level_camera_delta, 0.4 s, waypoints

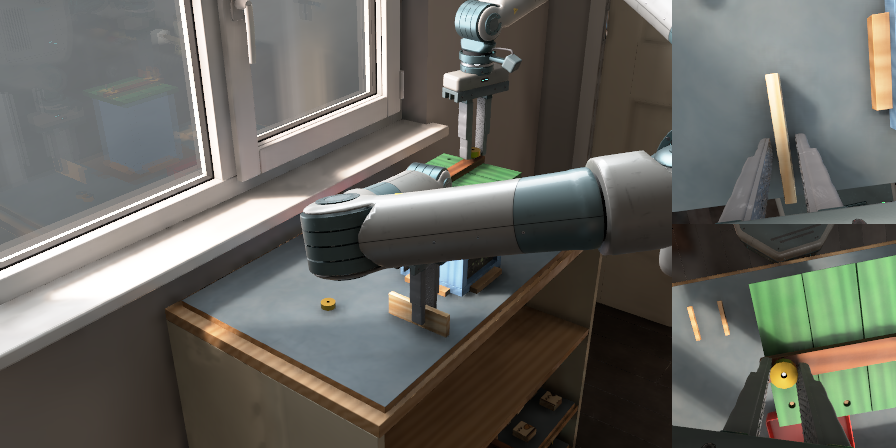R 256 552 1386, 0 100 0, -86 0 -51, 28. L 132 769 1131, 0 100 0, 65 0 76, 27. Base. Camera 816, -2 45 89, 100 4 0

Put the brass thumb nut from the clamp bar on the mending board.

R500499500500374500490 L500500500 B500500500
